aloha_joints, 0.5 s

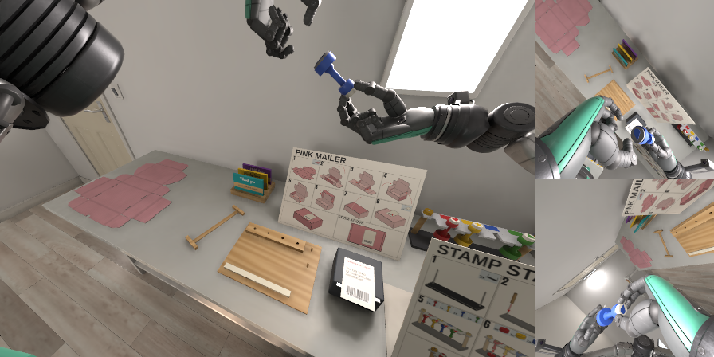R joints 59 58 -40 106 137 -42 116, 516 -89 497, 12 81 58, 33 51 -79, 14, tips 15 31 124, 24 60 125, 6 60 125, -10 43 56, -22 42 51. L joints 126 7 -73 36 105 -113 112, 531 12 580, -12 -77 -62, -32 -57 76, 22, tips 17 -21 106, 17 -73 108, 7 -44 74, -10 -40 66, -21 -39 60. Torso joints 298. Base. Head 9 31. Camera 120 14 570, 80 13 -58, 15 -99 -1
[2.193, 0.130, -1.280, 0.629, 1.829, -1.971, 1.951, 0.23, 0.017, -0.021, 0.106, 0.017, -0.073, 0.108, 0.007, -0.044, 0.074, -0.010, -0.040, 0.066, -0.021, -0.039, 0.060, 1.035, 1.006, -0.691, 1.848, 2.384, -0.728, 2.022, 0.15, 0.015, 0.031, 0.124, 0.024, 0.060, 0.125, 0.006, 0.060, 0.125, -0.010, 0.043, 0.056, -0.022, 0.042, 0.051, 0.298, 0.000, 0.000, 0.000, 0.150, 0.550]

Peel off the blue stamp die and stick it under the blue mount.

[2.196, 0.134, -1.282, 0.619, 1.821, -1.979, 1.929, 0.25, 0.016, -0.019, 0.107, 0.016, -0.075, 0.108, 0.007, -0.044, 0.074, -0.010, -0.040, 0.066, -0.021, -0.039, 0.060, 1.034, 1.009, -0.690, 1.847, 2.382, -0.734, 2.016, 0.00, 0.016, 0.048, 0.118, 0.023, 0.055, 0.124, 0.006, 0.045, 0.117, -0.010, 0.043, 0.056, -0.021, 0.041, 0.051, 0.298, 0.000, 0.000, 0.000, 0.148, 0.550]
